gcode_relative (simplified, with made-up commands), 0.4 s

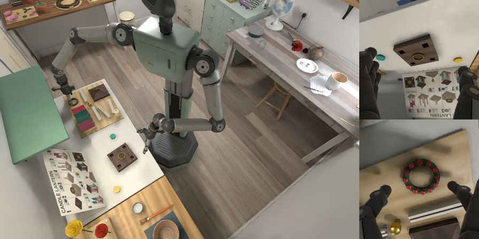R 318 -732 862, 7 -6 -100, -71 -70 -1, 94, tips 0 -56 145, 23 98 134, 0 55 147, -23 98 134. L 413 11 971, 36 -36 -86, 76 65 4, 126, tips 0 76 145, 23 -74 147, 0 -74 147, -23 -74 147. Base. Camera 816 434 2105, -49 -22 -84, -45 89 3

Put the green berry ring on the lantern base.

T1 G91 G1 X-1.3 Y-6.0 Z-32.3 A0.1 B0.0 C-0.5 S94.2
